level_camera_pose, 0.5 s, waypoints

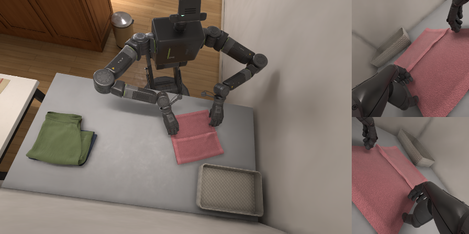R 102 1008 332, 4 100 -6, 51 -7 -86, 41, tips 15 19 124, 21 75 126, 4 75 125, -13 76 121, -28 78 109. L 352 1008 392, 1 100 -7, 1 7 100, 41, tips 15 -19 125, 21 -75 125, 4 -75 125, -13 -76 122, -28 -77 109. Base. Camera 1039, 11 92 37, 99 -12 0
R526752333504600494551493414041t500500500i500500500m500500500r500500500l500500500 L588752348501600493501507600041t500500500i500500500m500500500r500500500l500500500 B500500500

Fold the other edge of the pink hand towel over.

R522748351504600495563493422041 L583748365499600494513506599041m501500500
